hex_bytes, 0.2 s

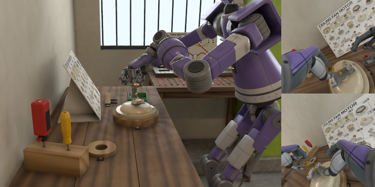R -41 353 1365, 15 37 -92, -99 0 -16, 42, tips 15 18 124, 24 76 125, 6 75 125, -10 40 66. L -17 333 1247, -5 100 -2, 97 5 25, 12, tips 15 -26 124, 15 -62 125, 7 -45 63, -10 -43 55. Base. Camera 509, 0 29 96, 100 -1 0

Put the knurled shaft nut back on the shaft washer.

7F77FB8FB8008008008EE80080080080080080080080080080080080089F8398FE800800800FFF800800800800800800800800800800800800800800800
